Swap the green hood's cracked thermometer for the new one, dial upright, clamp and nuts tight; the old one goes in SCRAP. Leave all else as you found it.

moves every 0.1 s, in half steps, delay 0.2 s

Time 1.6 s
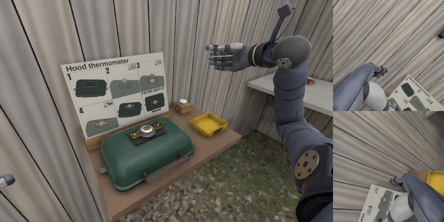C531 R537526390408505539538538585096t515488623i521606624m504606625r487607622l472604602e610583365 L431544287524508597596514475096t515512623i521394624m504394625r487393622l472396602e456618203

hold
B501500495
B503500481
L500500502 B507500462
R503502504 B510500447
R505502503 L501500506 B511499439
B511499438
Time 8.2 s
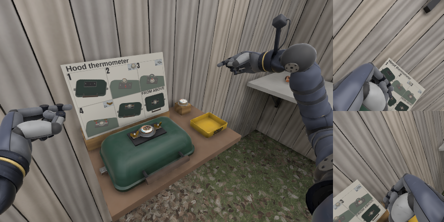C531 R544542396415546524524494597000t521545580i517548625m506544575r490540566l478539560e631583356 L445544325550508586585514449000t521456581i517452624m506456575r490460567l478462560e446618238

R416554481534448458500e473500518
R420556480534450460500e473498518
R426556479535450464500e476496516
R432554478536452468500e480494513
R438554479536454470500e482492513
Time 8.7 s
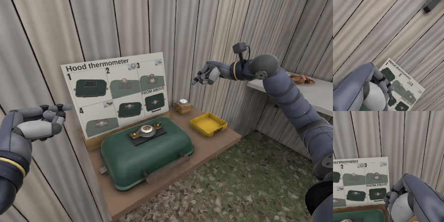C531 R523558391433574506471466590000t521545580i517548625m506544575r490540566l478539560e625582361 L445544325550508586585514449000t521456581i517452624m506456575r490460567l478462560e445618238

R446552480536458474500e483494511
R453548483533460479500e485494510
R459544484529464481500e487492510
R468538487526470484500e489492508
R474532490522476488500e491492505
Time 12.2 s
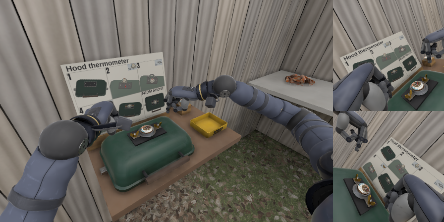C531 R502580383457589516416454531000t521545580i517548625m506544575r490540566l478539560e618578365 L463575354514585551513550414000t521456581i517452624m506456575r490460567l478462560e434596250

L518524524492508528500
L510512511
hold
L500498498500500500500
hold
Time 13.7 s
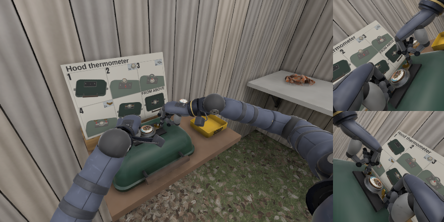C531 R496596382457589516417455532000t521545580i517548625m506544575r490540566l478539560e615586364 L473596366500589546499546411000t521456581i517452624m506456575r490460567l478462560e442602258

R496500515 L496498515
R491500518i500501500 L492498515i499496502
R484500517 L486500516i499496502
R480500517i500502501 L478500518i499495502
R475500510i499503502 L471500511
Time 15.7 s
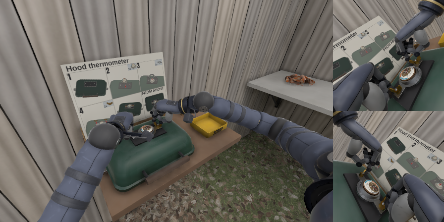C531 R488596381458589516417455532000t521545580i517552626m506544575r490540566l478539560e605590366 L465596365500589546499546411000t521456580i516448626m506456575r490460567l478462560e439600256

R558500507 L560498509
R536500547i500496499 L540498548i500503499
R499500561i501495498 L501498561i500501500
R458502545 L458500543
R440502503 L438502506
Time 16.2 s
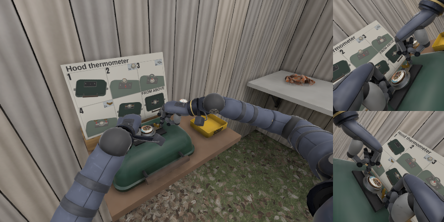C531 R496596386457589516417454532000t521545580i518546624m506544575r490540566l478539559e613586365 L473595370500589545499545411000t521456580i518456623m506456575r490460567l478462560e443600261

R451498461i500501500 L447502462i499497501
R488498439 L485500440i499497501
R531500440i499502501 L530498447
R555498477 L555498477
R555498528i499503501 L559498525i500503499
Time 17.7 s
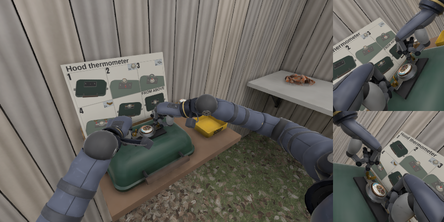C531 R491595379458589516417455532000t521544580i517550625m506544575r490540566l478539559e608589365 L467595362500589546499546411000t521456580i517451625m506456575r490460567l478462560e439601254

hold
L504500499i500501500
hold
R506500501i499502501 L508500501
R515500506 L515498504
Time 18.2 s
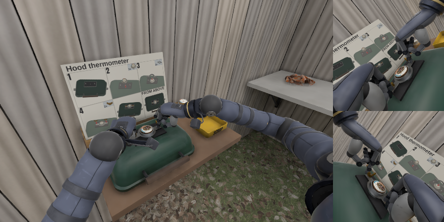C531 R493596379458589516417455532000t521545580i517549625m506544575r490540566l478539559e610589365 L469595363500589546499546411000t521456580i517451625m506456575r490460567l478462560e439601254

R520498513i499500500 L522500511
R522498523i500499500 L526500522
R515498534i499500500 L517500534
R501500546i500497499 L499500543
R480500544i500499500 L478500540
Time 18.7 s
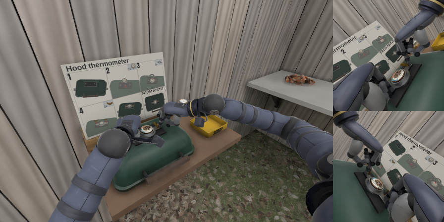C531 R496595382458589516417455531000t521545580i517549625m506544575r490540566l478539559e614586364 L474595367500589546499546411000t521456580i518455624m506456575r490460567l478462560e442601259

R455502521 L455500523
R451498496 L448500494
R466498475e467508507 L460500464
R485496470 L488500449i500499500
R499500468 L519498453
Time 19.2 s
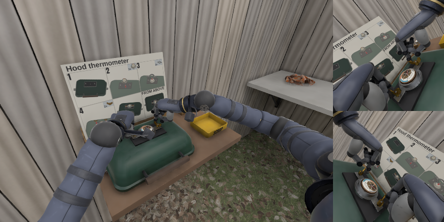C531 R488595386458589516417455532000t521545580i517547624m506544575r490540566l478539559e605589366 L464595369500589545499545411000t521456580i517453624m506456575r490460567l478462560e440599257

R508500470 L538500472
R516500475 L548500499i500498501
R526500484 L542500524i500498501
R531500493 L523500543
R531500505 L497500547
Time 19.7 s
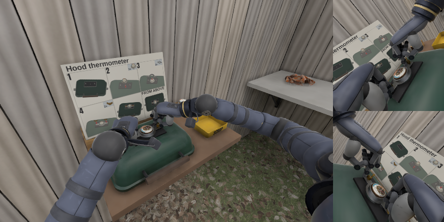C531 R491595379458589516417455532000t521545580i517547624m506544575r490540566l478539559e608589366 L473595365500589546499546411000t521456580i518453624m506456575r490460567l478462560e441602257

R530500522 L473500535
R521500531 L462500516i499498501
R505500532 L463498498
R494500523 L474498490
R494496511 L489498492
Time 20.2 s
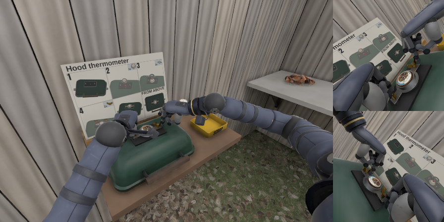C531 R497595384458589516417455532000t521545580i517547624m506544575r490540566l478539559e614586364 L467595372500589545499545411000t521456580i517453624m506456575r490460567l478462560e442599260

R500484502 L495484493
R504462501 L496454486e484472500
R515448504 L489438467
R536448509 L476450439
R542462508 L474472435
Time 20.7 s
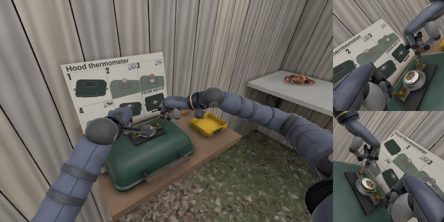C531 R497589386458589516417455532000t521545580i517547624m506544575r490540566l478539559e614583366 L465587367500589546499546411000t521456580i517453624m506456575r490460567l478462560e438594258

R525480504 L486486464
hold
hold
hold
L500500498
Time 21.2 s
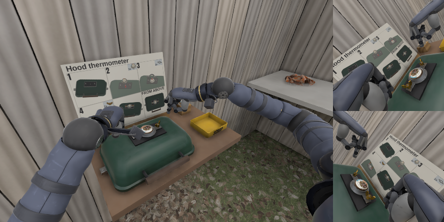C531 R503584388458589516417455532000t521545580i517547624m506544575r490540566l478539559e619579365 L461583359500589546499546411000t521456580i517453624m506456575r490460567l478462560e434594252

hold
R500498498 L499500496
R500500498
hold
hold
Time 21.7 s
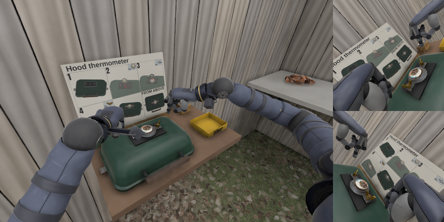C531 R503584387458589516417455532000t521545580i517547624m506544575r490540566l478539559e618579365 L461583359500589546499546411000t521456580i517453624m506456575r490460567l478462560e434594252

hold
Lt500500501i500497501
Lt499500513i498484504m499500509
Lt497515536i501463505m499493529
Lt495542542i503451501m499465546l501500500
Lt495553529i505462498m500445540
Lt497543509i504478497m501451521
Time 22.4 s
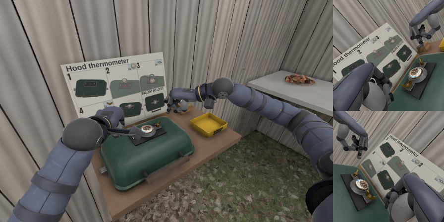C531 R503584387458589516417455532000t521545580i517547624m506544575r490540566l478539559e618579365 L461583359500589546499546411018t518469614i518421629m505449604r490460567l478462560e434594252

Lt499520499i504488497m501469505
Lt500507498m501485500
Lt500503499l501499500
hold
hold
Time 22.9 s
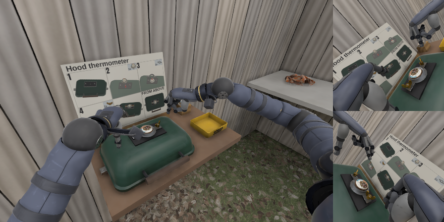C531 R503584387458589516417455532000t521545580i517547624m506544575r490540566l478539559e618579365 L461583359500589546499546411096t515511623i523395625m506395626r490460567l478461560e434594252

Rt500500501i500502501
Rt499500509i499512503m500500506
Rt497488533i498530505m499504525
Rt495462543i503545502m499534546
Rt495445532i505540499m500559543l501500500
Rt497458513i507529496m501556524
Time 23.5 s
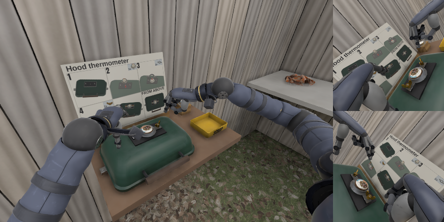C531 R503584387458589516417455532012t519535611i516575629m505549601r490540566l478539559e618579365 L461583359500589546499546411096t515512623i523395625m506394626r490460567l479461560e434594252

Rt499476499i504516496m501530504
Rt499491498i503509497m501512499
hold
hold
hold
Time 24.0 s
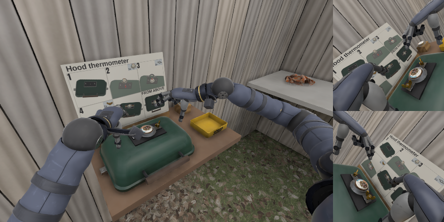C531 R503584387458589516417455532096t515488623i523602625m506606625r490540566l478539560e618579365 L461583359500589546499546411096t515512623i523395625m506394626r490460567l479461560e434594252

R490502498496500490500t500505501i500497500m500494500 L507502507490502500500t500489502i500506501m500506500
R481506493493502483500t500514502i500491500m500488500 L513506516482504501500t500483502i500512501m500512500
R474508492491502479500t500516501m500488500 L514508522478504501500t500485501i500511500
R477510494491504479500t500513500m500488500 L515510520476504502500t500490500m500511500
R477508494493504479500t500510500i500494499m500488500 L517508520478506501500t500491500i500507499m500511500
R476508492493502479500t500513500i500490500m500488500 L517508518478506501500t500488500i500512500m500511500
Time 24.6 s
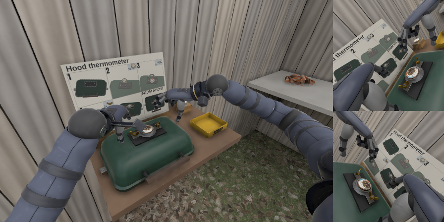C531 R499585386469594512412467535076t515502625i523592626m506594625r490540566l478539560e607580369 L464585362501594533497533406075t515496625i523408626m506405626r490460567l479461560e436588260

R476508492493502479500t500513500i500490500m500488500 L515508518478504501500t500488499i500512500m500512499
R477510494493502479500t500511500i500490500m500488500 L515510520478504501500t500490500i500512500m500512500
R477510495491502479500t500509500i500489500m500488500 L515512520478504501500t500491500i500512500m500512500
R481512495491504481500t500509500i500488500m500489500 L513512516480504501500t500491500i500512500m500512500
R485522494496502486500t500504500i500489500m500495500 L510520511486502500500t500499499i500501499m500502499r500500499
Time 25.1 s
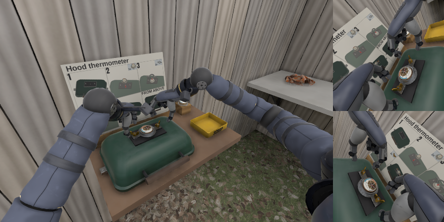C531 R494588384488599505409488539044t515519625i523580626m506576625r490540566l478539560e592578372 L468588366501599513492513401043t515481624i523423625m506423625r490460567l479461560e441580271

R491530495499500494500t500503500m500497500 L507530507494502501500t500494498i500503499m500504498r500500497l500500498
R496530499500500498500t500502499i500498499m500498499 L503530504t500501500i501500500m500501500r500500499l500501500
R500524500t501507499i500497499m500495499r500500498l500501498 L500524502500500500500t500496500i500504500m500504500l500500499
Rt500502500i500499500m500499500r500500499l500501500 L500514500t501494499i500505500m500504500r500499498l500499498
Rt500504499i500497499m500498499r500500499l501501499 Lt501492499m500504499r500500497l501499497
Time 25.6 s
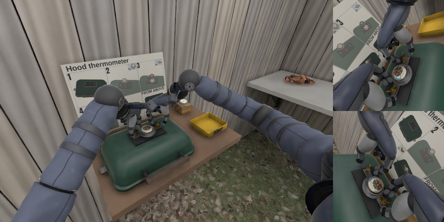C531 R491595383497600501408497540025t515527624i523567625m506566625r490540566l478539559e588580372 L470595368500600504490504401028t515475624i524431625m506432625r490460565l479461559e444581273

R500500500t500498500i500501500m500502500r500500501l501500501 Li500504500m500504499r500500497
Rt500502500i500497500m500497500 Lt500498500i500502500m500502500r500500497l501499498
Rt500502501m500497501 Lt500497500i500503500m500503500r500500497l500500498
Lt499500501i500503500m500502501r500500504l500501504
Rt500504500i500496500m500496500 Lm500503501
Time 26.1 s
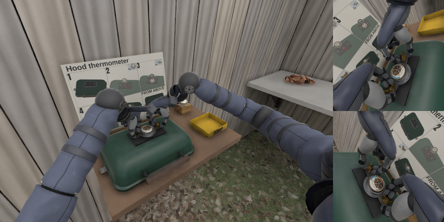C531 R491596383497600502408497540021t515529624i523565625m506564625r490540566l479539559e589580372 L470596368501600504490504401016t516468623i523437625m506436624r490460561l479460555e444581273

Rt500505500i500496500m500495500 Lt499499501i500503501m500503501
Rt500505500i500496500m500495500 Li500503501m500504501
Rt500504500i500495500m500495500 Lt500497500i500504500m500505500
Rt500499500i500496500m500495500 Lt500496500i500506500m500505500
Ri500495500m500499500 Lt499500500i500506499
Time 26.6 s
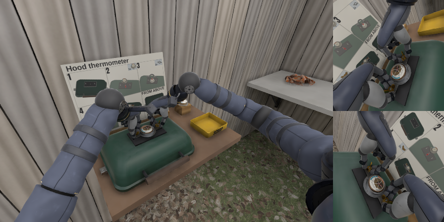C531 R491596383497600502408497540009t515534625i523559625m506558625r490540566l479539559e589580372 L470596368501600504490504401010t515466624i523441626m506441626r490460566l479461560e444581273

Rt500505498i500499499m500499499 Lt500501500i500504500m500500499
Rt501511497i500499499m500498498r500500498l500500498 Lt500495498i500501499m500503498
Rt501512497r500500497 Lt501489497i499502499m500505498r500500497l500500498
Rt500508498i499498499l501500497 L500500498500498500500t501490497l501500497
R500500498500492500500t500506498i499497499r500500497 L500500498500492500500t501493499m500504499r500500497
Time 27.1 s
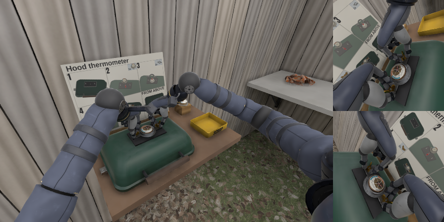C531 R491596383497600502408497540006t516535624i524557625m506556625r490540565l479539558e589580372 L470596368501600504490504401007t515466624i524445626m506443625r490460566l479461560e444581273

R498500498500484500500r500500497l501500498 L500500500500484500500r500500497l501499497
R498500500500480500500l500500498 L500500500500480500500m499504498r500500497
R500498500500478500500r500500497l500500498 L500500500500480500500t500493498l500500498
R500498500500480500500 L500498500500482500500r500499497l500500498
R500498500500486500500t501507498r500501498l500501498 L500498500500484500500
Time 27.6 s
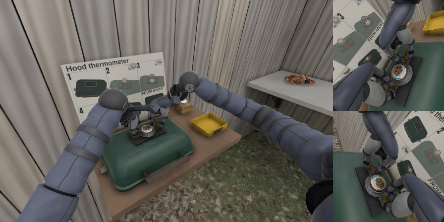C531 R491596383497600501404497529006t515535624i523557625m506556625r490540561l479539555e589580372 L470595368500600504502504400006t516465625i524444626m506443626r490460561l479460555e444581274

R500496500500492500500 L500494500i499504498m500504498l500499498
R500492500 L500492498r500499498
Rr500501499l500501499 Lt500492497
R500498498t500507498i499496499 Li500503499l500499499
Lr499499499
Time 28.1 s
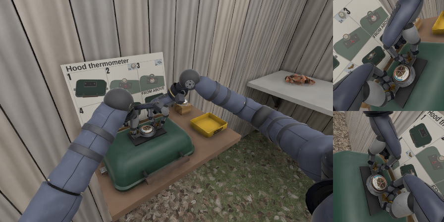C531 R491595383497600501402497520006t516536624i524558625m506556625r490541559l479540553e589580372 L470594368500600504511504401006t515465625i523445625m506443625r490459558l479459553e444581274

Rt500508498m500497499r499501499 Lm500505498l500499499
hold
Rr500501499l500501499 Li499504499r500499499
R500500500t501508498r500501499 L500500502
Rm499496498 Lt500492498
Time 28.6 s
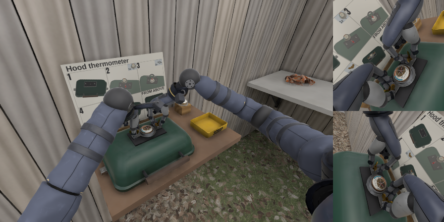C531 R491595383497600501402497520006t515536624i523558625m507556625r490542557l478541552e589580372 L470594368500600504511504401005t515464624i524444625m506443626r490458557l478458551e444581274

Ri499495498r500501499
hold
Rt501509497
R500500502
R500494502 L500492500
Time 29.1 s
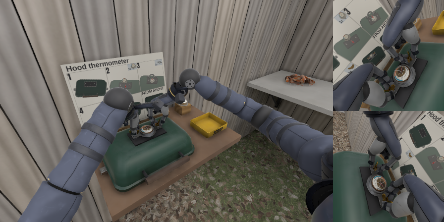C531 R491595383497600501402497520006t515536624i523557625m506556625r490543556l478542551e589580372 L470594368500600504511504401005t515465624i524445625m506443626r490457556l478458551e445581274

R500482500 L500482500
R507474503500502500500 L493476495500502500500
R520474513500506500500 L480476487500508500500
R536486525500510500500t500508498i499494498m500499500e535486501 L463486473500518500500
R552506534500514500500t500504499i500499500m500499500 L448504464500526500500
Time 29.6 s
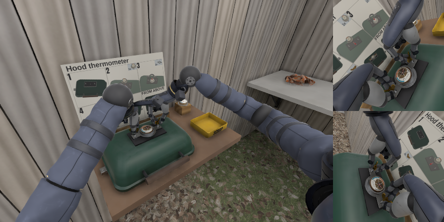C531 R492591384497600501402497521003t516538624i523558625m506554624r490543556l478542551e590578372 L469591368500600504509504401005t515465624i524445625m506443626r490457556l478458551e443578274

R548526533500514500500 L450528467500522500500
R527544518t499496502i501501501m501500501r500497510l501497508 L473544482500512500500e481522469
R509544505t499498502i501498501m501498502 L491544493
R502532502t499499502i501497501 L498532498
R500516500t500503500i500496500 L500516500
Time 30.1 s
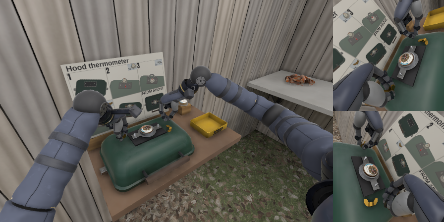C531 R502597390497600501405497530000t515542623i523555625m506553624r490541561l479540555e600579371 L459596361500600504493504400005t515465624i524445625m506443626r490457556l478458551e437583265

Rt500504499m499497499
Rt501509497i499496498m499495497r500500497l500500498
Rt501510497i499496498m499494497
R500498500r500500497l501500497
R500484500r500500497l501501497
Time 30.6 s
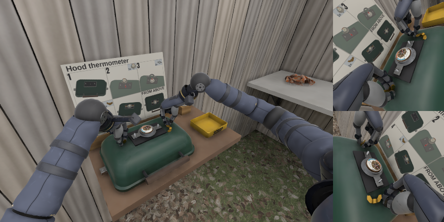C531 R502600391497600501405497530000t515543624i524551625m506550625r490540564l479539558e600580370 L459599361500600504493504400005t515465624i524445625m506443626r490457556l478458551e437584265

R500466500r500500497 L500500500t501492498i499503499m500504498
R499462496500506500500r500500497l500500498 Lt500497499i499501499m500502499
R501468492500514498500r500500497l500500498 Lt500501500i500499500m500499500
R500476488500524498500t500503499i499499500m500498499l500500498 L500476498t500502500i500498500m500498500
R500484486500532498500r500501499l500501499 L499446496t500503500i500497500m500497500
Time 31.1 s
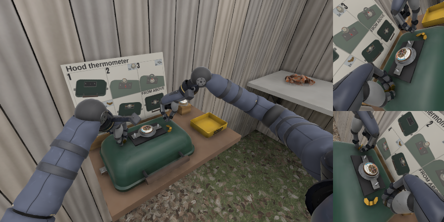C531 R502593390497600501406497535000t515543624i524551625m506550625r490540560l479540554e599577371 L459599361500600504493504400007t515466624i524444625m506443626r490457556l478458551e437584265

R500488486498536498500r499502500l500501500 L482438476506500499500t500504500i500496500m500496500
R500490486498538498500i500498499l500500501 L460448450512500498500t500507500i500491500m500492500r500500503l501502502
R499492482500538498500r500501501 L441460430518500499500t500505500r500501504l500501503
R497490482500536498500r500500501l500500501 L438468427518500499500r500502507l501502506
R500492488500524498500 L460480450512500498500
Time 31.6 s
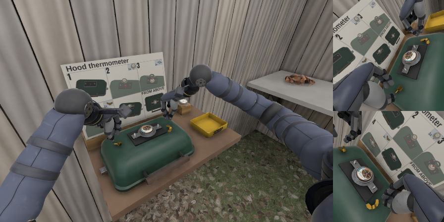C531 R502589386499600501423499563000t515543624i524552625m506551625r490542559l478540554e595576372 L451586352501599512494512401022t515472624i524436625m506435626r490458558l478460553e431582256

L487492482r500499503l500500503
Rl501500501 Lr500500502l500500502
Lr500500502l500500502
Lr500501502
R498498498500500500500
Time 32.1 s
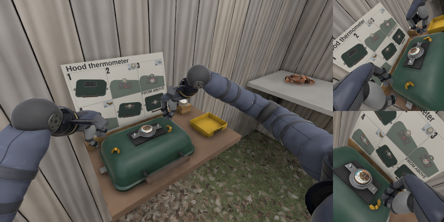C531 R503589385500600500430500571000t515543624i524552625m506551625r490542560l479540555e593575373 L446584346501598517494517402024t515473624i524434625m506433626r490459564l478461558e428584249

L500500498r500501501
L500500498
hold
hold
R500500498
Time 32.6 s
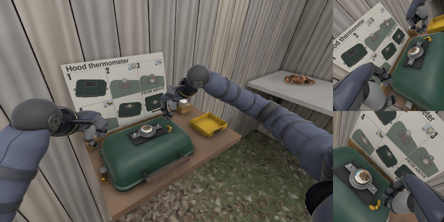C531 R502588385500600500430500571000t515543624i524552625m506551625r490542560l479540555e592575373 L446584346501598517494517402025t515473624i524434625m506433626r490460566l478461559e428584249

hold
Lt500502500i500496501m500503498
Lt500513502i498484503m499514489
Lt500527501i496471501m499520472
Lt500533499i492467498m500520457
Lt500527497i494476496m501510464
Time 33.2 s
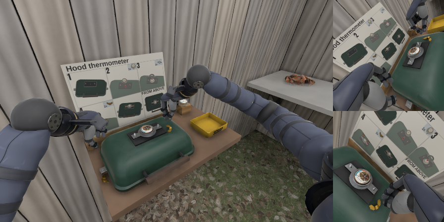C531 R502589385500600500430500571000t515543624i524552625m506551625r490542560l479540555e592575373 L446584346501598517494517402032t515480626i523424628m506442619r490460566l478461559e428584249

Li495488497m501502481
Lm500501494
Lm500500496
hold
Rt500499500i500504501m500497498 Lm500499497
